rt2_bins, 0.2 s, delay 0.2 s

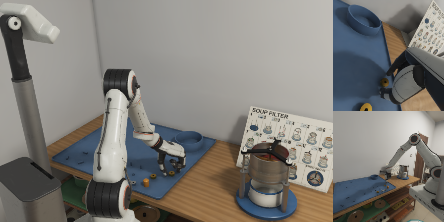R 590 258 31, 0 -1 -100, 94 -33 0, 25, tips 22 34 177, 21 99 178, 9 62 105, -14 57 94, -30 56 85. Base. Camera -442 -795 1036, 63 65 -42, 71 -71 -4

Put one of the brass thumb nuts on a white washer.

0 128 128 129 128 128 128 211 128 128 128 128 127 128 128 128 128 128 128 128 128 128 128 128 128 128
